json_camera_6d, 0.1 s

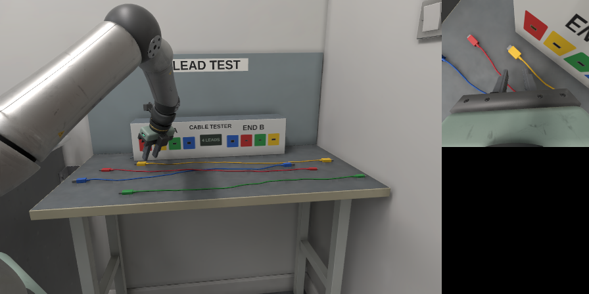R -247 28 976, -37 75 55, 65 -21 73, 31. Camera 334, -2 -96 -27
{"arm": {"position": [-0.247, 0.028, 0.976], "rotation": [-0.665, -0.627, 0.405, 0.647, -0.214, 0.731], "gripper": 0.031}}

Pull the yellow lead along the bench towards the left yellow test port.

{"arm": {"position": [-0.213, 0.026, 0.980], "rotation": [-0.563, -0.670, 0.484, 0.759, -0.187, 0.624], "gripper": 0.031}}
